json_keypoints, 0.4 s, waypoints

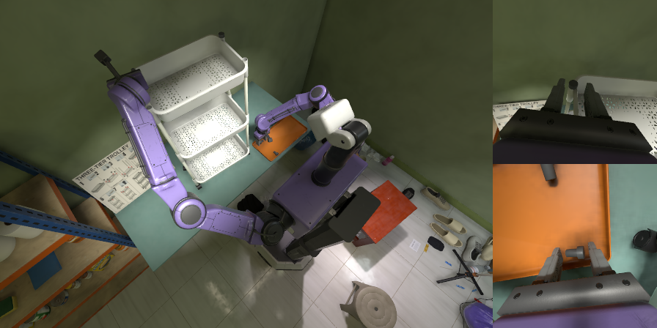R 512 -204 21, 0 0 -100, 6 100 0, 50. L 676 273 763, 88 -25 -41, -27 -96 0, 38. Base. Camera 10 379 1259, 33 -29 -90, -70 -72 -2
{"right": {"points": [512.0, -204.1, 141.0, 509.6, -239.3, 21.0, 513.6, -169.5, 20.9]}, "left": {"points": [570.9, 302.4, 812.1, 668.3, 244.8, 762.7, 684.1, 300.5, 762.8]}, "base": [0.0, 0.0, 0.000]}

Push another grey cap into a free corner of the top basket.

{"right": {"points": [511.6, -204.4, 137.9, 509.5, -239.5, 18.0, 513.4, -169.7, 17.8]}, "left": {"points": [570.9, 302.5, 811.8, 668.4, 244.8, 762.7, 684.2, 300.6, 762.7]}}
